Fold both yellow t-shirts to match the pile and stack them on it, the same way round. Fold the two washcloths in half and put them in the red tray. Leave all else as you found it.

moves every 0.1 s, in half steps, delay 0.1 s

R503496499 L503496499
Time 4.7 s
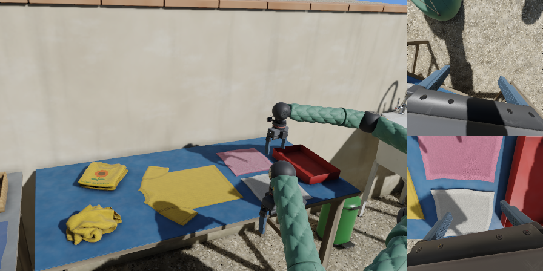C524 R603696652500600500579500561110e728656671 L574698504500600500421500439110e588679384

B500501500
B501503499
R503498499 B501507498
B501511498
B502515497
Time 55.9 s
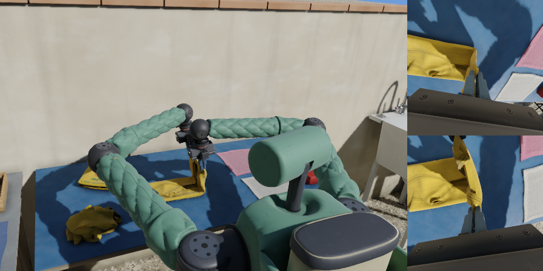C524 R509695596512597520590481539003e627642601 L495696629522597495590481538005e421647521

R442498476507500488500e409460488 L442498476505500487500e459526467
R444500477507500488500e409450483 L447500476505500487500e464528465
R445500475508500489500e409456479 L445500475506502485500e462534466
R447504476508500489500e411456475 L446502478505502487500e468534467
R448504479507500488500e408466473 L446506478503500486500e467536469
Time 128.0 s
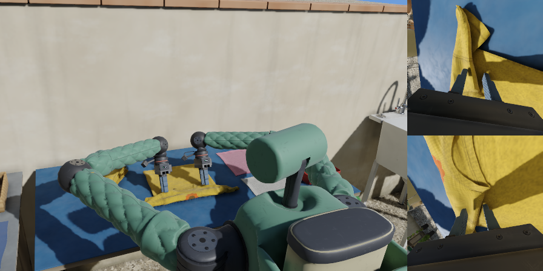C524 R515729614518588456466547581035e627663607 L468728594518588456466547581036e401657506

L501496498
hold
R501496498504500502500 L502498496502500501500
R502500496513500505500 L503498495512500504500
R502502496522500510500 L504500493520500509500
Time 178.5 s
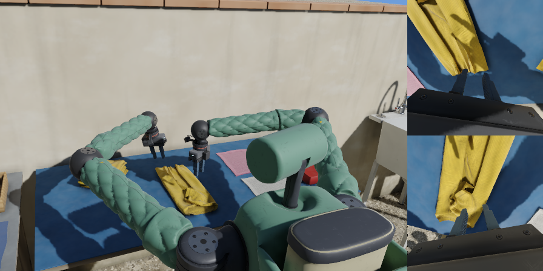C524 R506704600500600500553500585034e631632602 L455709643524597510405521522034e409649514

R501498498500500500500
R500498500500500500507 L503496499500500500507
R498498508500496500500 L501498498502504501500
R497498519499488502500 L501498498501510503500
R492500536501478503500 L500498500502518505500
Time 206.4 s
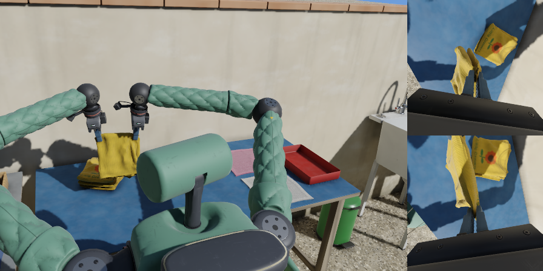C524 R436657588484596521480476595007e571614572 L400657581507596526479476595007e330624460

R496496507 L497496510504504502500
L501496503
R503496499502500501500
hold
hold
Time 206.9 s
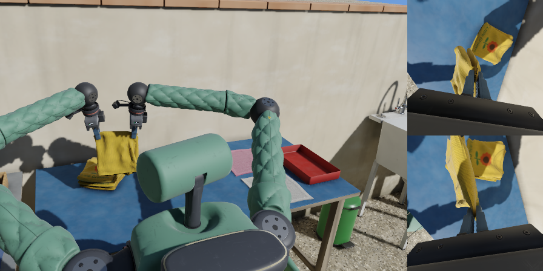C524 R434657591484596523482474595007e569614572 L399657584507596528482474595007e331625461

hold
hold
R501496498 L501496498
hold
hold
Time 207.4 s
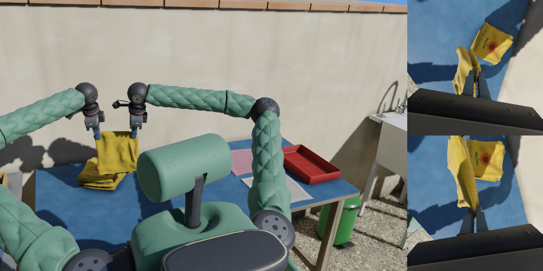C524 R434657591483596523482474595007e569614572 L398657584507596528482474595007e331625461

hold
R503498499
hold
hold
hold
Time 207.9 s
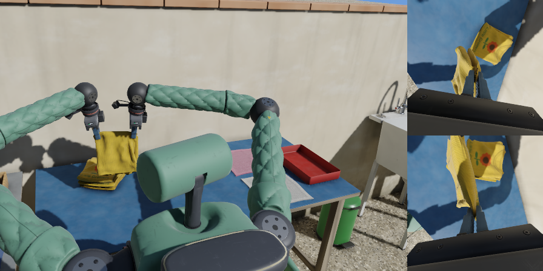C524 R434657591483596523482474595007e569614572 L398657584507596528482474595007e331625461

hold
hold
hold
hold
hold
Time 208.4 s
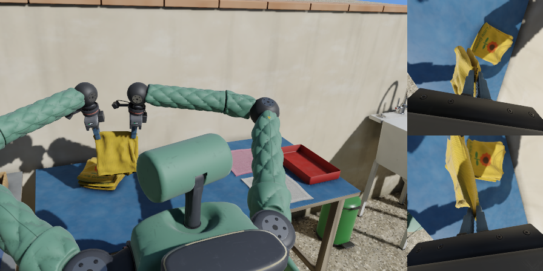C524 R434657591483596523482474595007e569614572 L398657584507596528482474595007e331625461

hold
hold
hold
hold
hold
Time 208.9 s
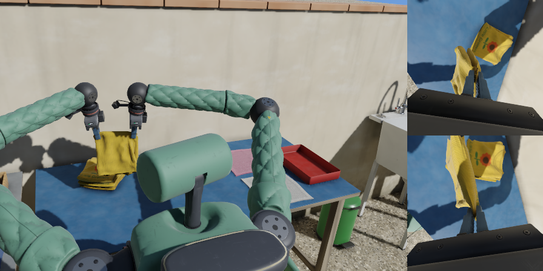C524 R434657591483596523482474595007e569614572 L398657584507596528482474595007e331625461

R500496504 L499496506
R493496512502502501500 L493496517502502501500
R484498526504504500500 L487498534504504500500
R478498538506506501500e462502503 L480498546506506501500e513512532
R474498545506508501500 L475498555506508501500e517510536
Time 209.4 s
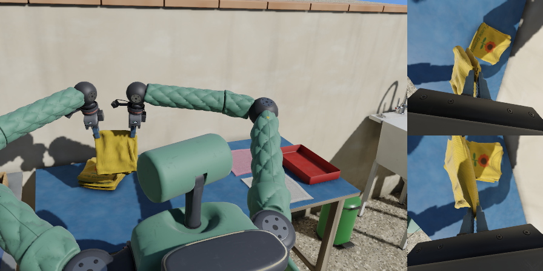C524 R432657593484596525483473595007e567615573 L397657588508595529483473595007e331626463

R475496548506508501500 L476496558508508502500
R476498549506508501500 L478496558508508502500
R479498548508508502500 L479496557508508502500
R479498548508508502500 L478498558508508502500e522516544
R479498548508506502500 L476498558508506502500e523514542
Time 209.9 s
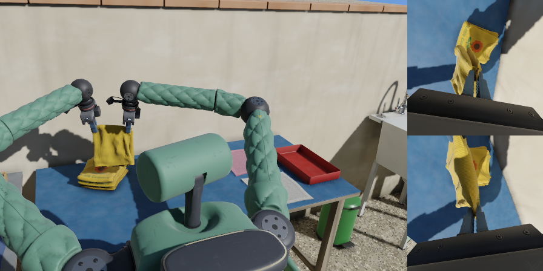C524 R425657606485594531490468594007e559614573 L390657603509594533490468594007e335628470

R479498548508506502500 L477498556508506502500e524518544
R480498550508508502500 L479498557509508500500e526518548
R479500552506508501500 L478498558507508499500
R480500550506508501500e450510500 L478498558508506502500
R482500551511508501500 L479500561510506503500
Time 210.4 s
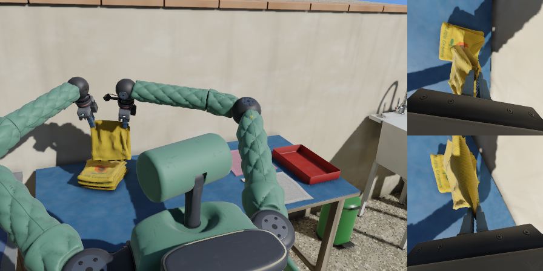C524 R418658620486592537496462592007e550615573 L383658619511592538496462593007e340630478

R482500551513506500500 L480500559512506502500
R483506552513506500500 L482504559513506500500
R485508553513506500500 L484508560516506500500e528528545
R487512554515506501500 L488514561516506500500
R490514556516506500500 L488514561516506500500
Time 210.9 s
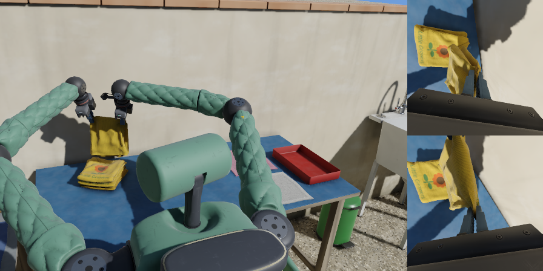C524 R413660634489588546501454589007e542616573 L377659635513588546501453588007e345635487

R491516554516506500500e456522502 L493516560515506501500
R492518553513506500500e454522501 L494516558515504501500
R494518549513504500500 L495518556513504500500
R494518545513504500500 L495518552513504500500
R497512535511504501500 L498514538511504501500
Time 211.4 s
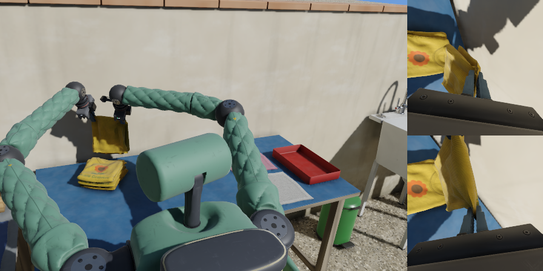C524 R410665649492582557505443582007e535619573 L374665651516581556505443582007e351641495

R499508522 L500506525509502500500
R502498508504500500500
hold
L504494497
R503496499
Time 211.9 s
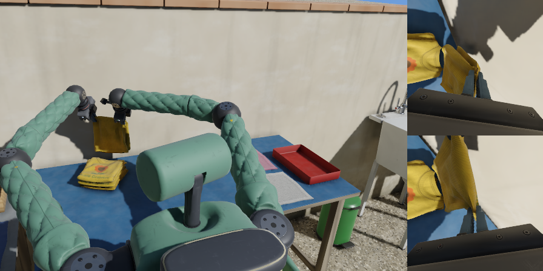C524 R409667654493578562506439579007e532621573 L373667657517578560506438579007e353644498

hold
hold
hold
hold
hold
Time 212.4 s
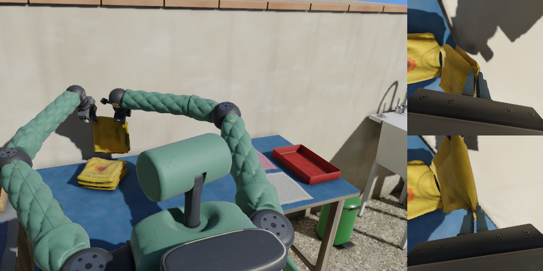C524 R409668654493578562506439579007e532621573 L373668657517578560506438579007e354645499

hold
hold
hold
hold
hold
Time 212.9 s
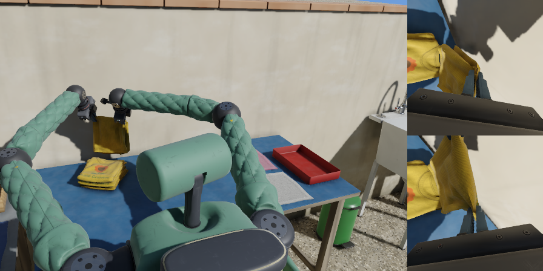C524 R409667654493578562506439579007e532621573 L373667657517578560506438579007e354645499

hold
hold
hold
hold
hold
